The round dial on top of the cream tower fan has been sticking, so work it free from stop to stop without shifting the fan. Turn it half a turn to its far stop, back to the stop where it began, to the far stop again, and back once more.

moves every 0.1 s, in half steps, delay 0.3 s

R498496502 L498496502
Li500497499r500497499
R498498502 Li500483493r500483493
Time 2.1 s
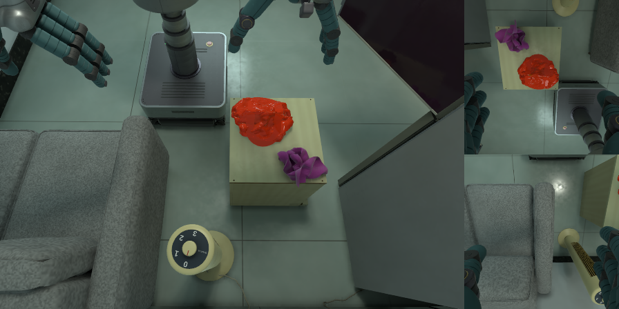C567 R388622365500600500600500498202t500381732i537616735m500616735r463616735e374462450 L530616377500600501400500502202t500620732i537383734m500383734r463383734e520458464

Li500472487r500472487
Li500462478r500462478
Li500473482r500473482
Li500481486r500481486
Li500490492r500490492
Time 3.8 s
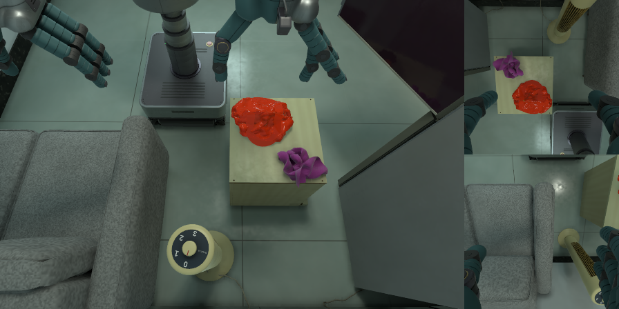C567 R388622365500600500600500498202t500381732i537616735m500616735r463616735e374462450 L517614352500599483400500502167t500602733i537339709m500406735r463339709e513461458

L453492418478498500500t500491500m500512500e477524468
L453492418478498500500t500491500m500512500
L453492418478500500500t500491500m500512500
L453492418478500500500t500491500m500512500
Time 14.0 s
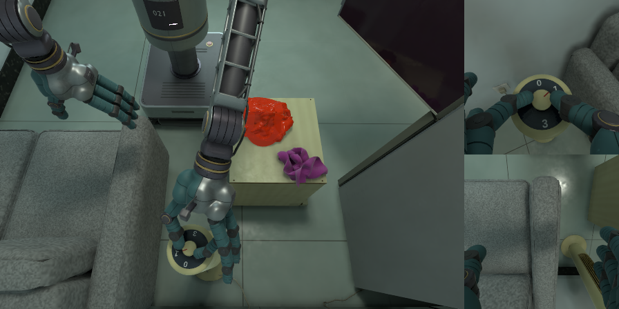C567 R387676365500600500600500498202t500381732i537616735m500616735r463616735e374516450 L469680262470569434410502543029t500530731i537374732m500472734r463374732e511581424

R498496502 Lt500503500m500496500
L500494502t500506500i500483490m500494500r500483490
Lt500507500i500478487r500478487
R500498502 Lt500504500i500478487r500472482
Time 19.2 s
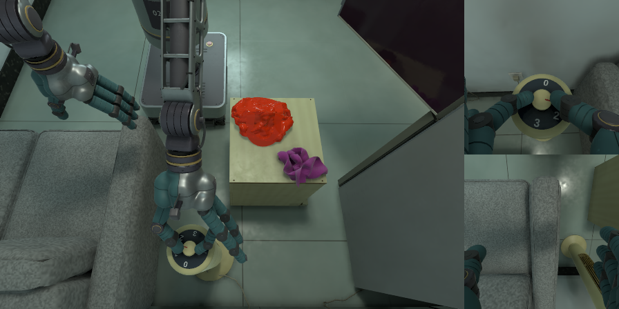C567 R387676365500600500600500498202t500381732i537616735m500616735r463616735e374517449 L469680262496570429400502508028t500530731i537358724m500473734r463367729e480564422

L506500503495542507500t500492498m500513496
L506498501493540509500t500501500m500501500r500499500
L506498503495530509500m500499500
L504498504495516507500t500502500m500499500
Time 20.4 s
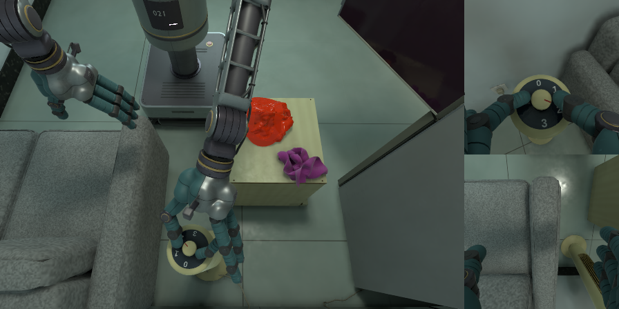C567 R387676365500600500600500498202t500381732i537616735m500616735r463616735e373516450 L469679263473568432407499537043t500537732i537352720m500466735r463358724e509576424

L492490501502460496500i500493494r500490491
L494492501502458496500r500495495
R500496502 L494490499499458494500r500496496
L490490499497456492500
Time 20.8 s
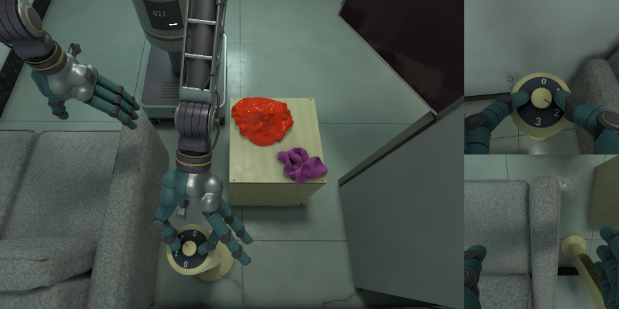C567 R388676365500600500600500498202t500381732i537616735m500616735r463616735e374517450 L469680263492570429400498510045t500538732i537348717m500464735r463342712e486564423

L490490499493450493500
L488490497491450493500
L488490497491460491500
L490492501493470491500
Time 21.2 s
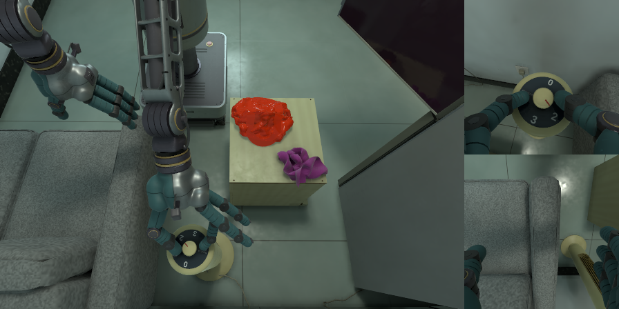C567 R387676365500600500600500498202t500381732i537616735m500616735r463616735e374516450 L470680263512571431402498481045t500538732i537347716m500464735r463336707e458565423

R502496502 Li500495496
hold
R502496502 L500494502i500494494
Li500494494
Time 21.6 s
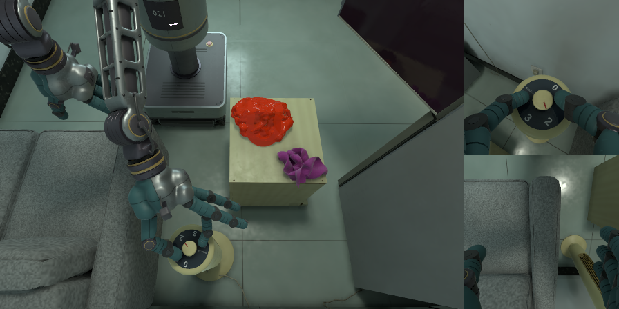C567 R387676365500600500600500498202t500381732i537616735m500616735r463616735e374516450 L469679263533568435411499454045t500538732i537347716m500464735r463336707e439579424

R500498502 Li500494494
L502496502i500496496
Lt500496500i500490491m500505500
L500500502i500490491
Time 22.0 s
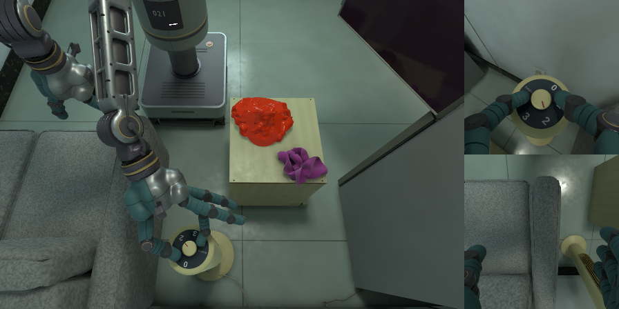C567 R387676365500600500600500498202t500381732i537616735m500616735r463616735e373516450 L468679263536567435412500452045t500538732i537345715m500464735r463336707e436581425

Lt500496500m500505500
L502500504t500496500m500505500
Lt500496500m500505500
Lt500496500m500505500
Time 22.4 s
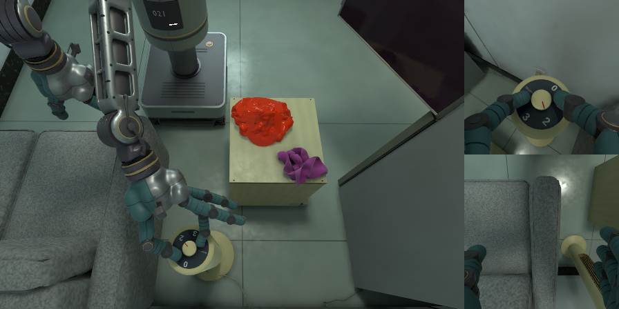C567 R387676365500600500600500498202t500381732i537616735m500616735r463616735e374517450 L469679262536566435412500452040t500536732i537343713m500468735r463336707e436582425

R502496502 Lt500499500m500503499
Lt500494498i500498498m500511496r500506505
L502496502500504500500t500489496i500503502m500520492r500510508
L506500503502518502500t500485495i500508506m500524491r500510508
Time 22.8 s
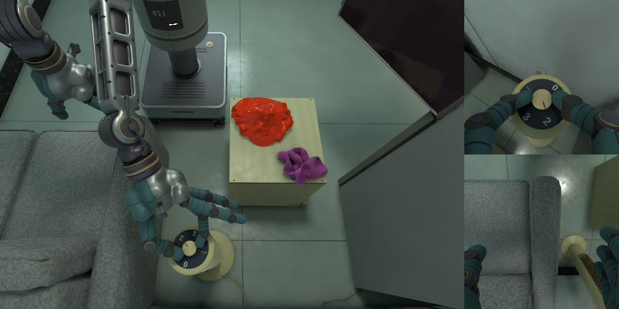C567 R387676365500600500600500498202t500381732i537616735m500616735r463616735e373517450 L469680263536566434412500452033t500533732i537341712m500471735r463336707e436582425

L507500505506532503500t500485495i500508506m500524491r500510508
L509502505506538503500t500485494i500505504r500510507
L509502505506538503500i500502501m500523491r500511507
L507502505506536503500r500511507
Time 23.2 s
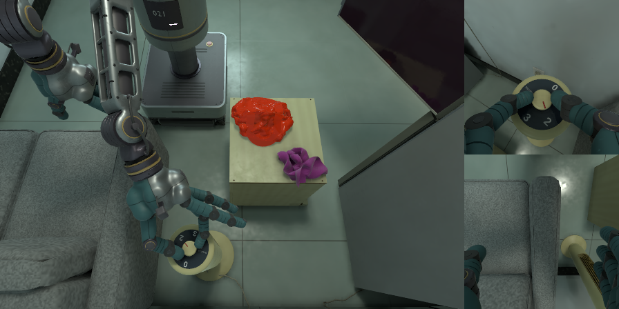C567 R387676365500600500600500499202t500381732i537616735m500616735r463616735e374517450 L469680262533567433410501456029t500531731i537350718m500474734r463344713e437579425

L507502505506538503500i500501501r500511507
L507502505506538503500t500485495i500506503r500511506
L507504505504540504500i500507504r500511506
L505504506502540504500i500505503r500511506
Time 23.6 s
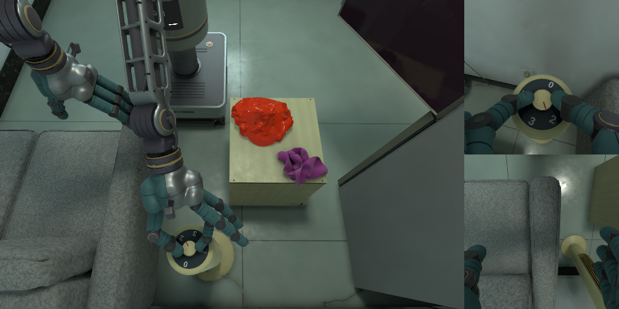C567 R387676365500600500600500498202t500381732i537616735m500616735r463616735e374517450 L469680262514569429402501481029t500531731i537357723m500474733r463357722e454566423

L505504506502540504500i500506503r500509505
L505504506500540504500
L505504506498540504500
R498496502 L505502506497540506500i500504502
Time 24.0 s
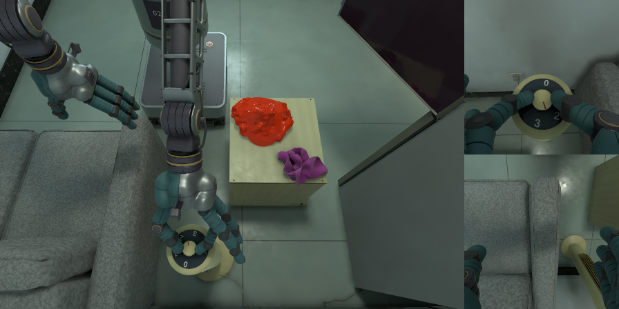C567 R387676365500600500600500498202t500381732i537616735m500616735r463616735e374517450 L469680262496570429400502508029t500531731i537363727m500474734r463370729e480564422

L506502503497540506500i500504502
L506502503495540509500
L506502503493534509500
L505502506i500502501
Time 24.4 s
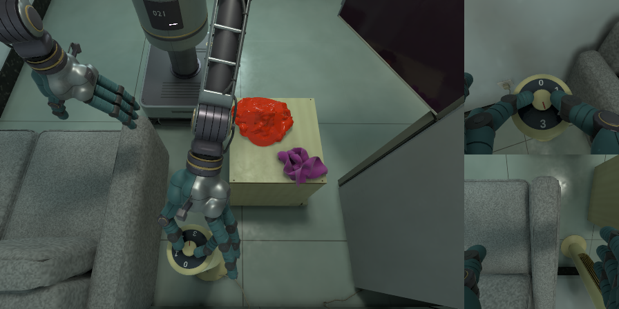C567 R387676365500600500600500498202t500381732i537616735m500616735r463616735e374517450 L469680262477569432406502534028t500530731i537368729m500473734r463375732e505574423

L503500506496506504500
hold
hold
hold
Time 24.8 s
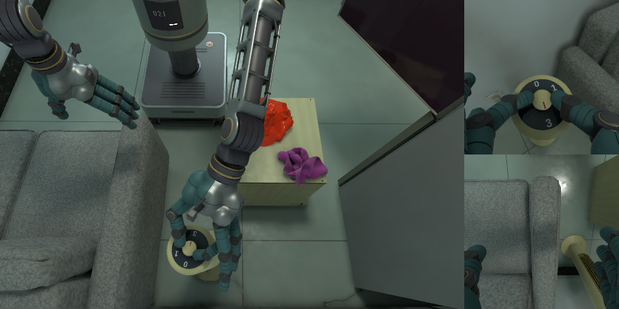C567 R388676365500600500600500498202t500381732i537616735m500616735r463616735e373516450 L470679262460566437416501554028t500531731i537372731m500474734r463375732e515590425

R498498502 L501500506
L501500506502492500500e494504497
L497500506506478497500
L495500507508468497500
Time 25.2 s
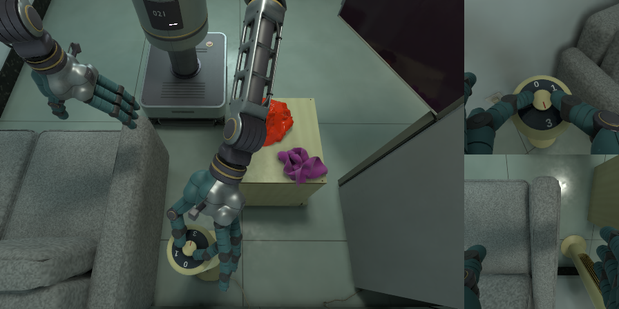C567 R388676365500600500600500499202t500381732i537616735m500616735r463616735e374516450 L470679262459565436416500555028t500531731i537373732m500474734r463375732e516591425

L493502509508462495500
L491502509508462495500
L491504507508462495500
L491504507506462497500
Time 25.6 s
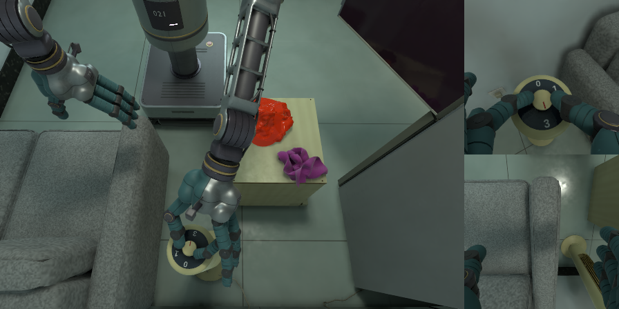C567 R387676365500600500600500498202t500381732i537616735m500616735r463616735e373517450 L469680262468567433410499543028t500531731i537373732m500474734r463375732e514583425

L493504507506460497500
L493504507506460497500
L493504507504458496500
L493504507502458496500e349524496
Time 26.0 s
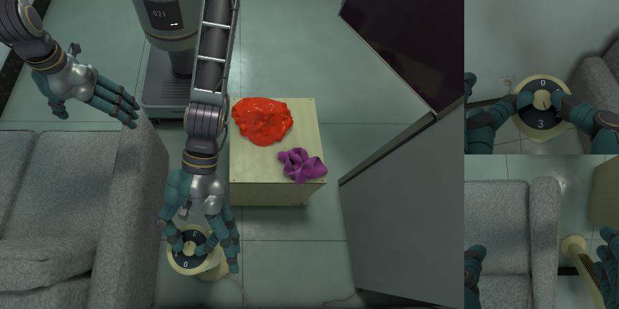C567 R388676365500600500600500498202t500381732i537616735m500616735r463616735e374517450 L469680262486569429402499518028t500531731i537373732m500474733r463375732e494567423

L492504505499458494500
L494502505497460494500
L492500505495460494500
L494500503495458494500t500491497m500512496
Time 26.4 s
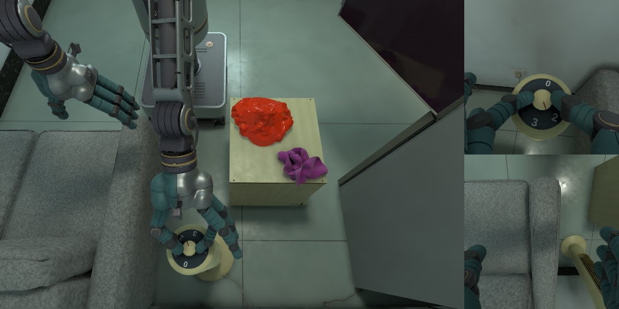C567 R387676365500600500600500498202t500381732i537616735m500616735r463616735e374517450 L470680263506570429401498490028t500531731i537373732m500474733r463375732e467564422

L494498503493458493500t500499500m500501500
L494498503493468493500t500501500m500499500
L494498503493482495500t500501500m500498500
L500496504498500496500t500502500m500499500
